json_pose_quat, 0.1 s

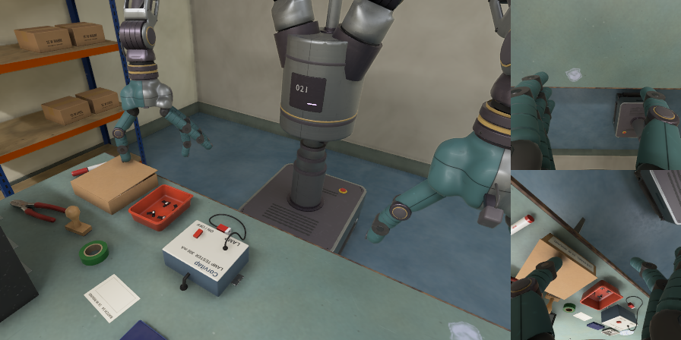R 739 -266 842, 10 10 -99, -71 71 0, 159, tips 0 -93 232, 37 164 206, 0 94 235, -37 169 202. L 823 563 935, 0 0 -100, 1 -100 0, 202, tips 0 120 232, 37 -117 235, 0 -117 235, -37 -117 235. Camera 1321 471 1347, -72 -44 -54, -53 85 2
{"right": {"position": [0.739, -0.266, 0.842], "rotation": [0.064, -0.380, 0.922, 0.027], "gripper": 0.159, "thumb": [0.000, -0.093, 0.232], "index": [0.037, 0.164, 0.206], "middle": [0.000, 0.094, 0.235], "ring": [-0.037, 0.169, 0.202]}, "left": {"position": [0.823, 0.563, 0.935], "rotation": [0.002, -1.000, -0.003, -0.001], "gripper": 0.202, "thumb": [0.000, 0.120, 0.232], "index": [0.037, -0.117, 0.235], "middle": [0.000, -0.117, 0.235], "ring": [-0.037, -0.117, 0.235]}}

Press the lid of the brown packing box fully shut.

{"right": {"position": [0.738, -0.266, 0.839], "middle": [0.000, 0.093, 0.235]}, "left": {"thumb": [0.000, 0.119, 0.232], "index": [0.037, -0.117, 0.234], "middle": [0.000, -0.117, 0.234], "ring": [-0.037, -0.117, 0.234]}}
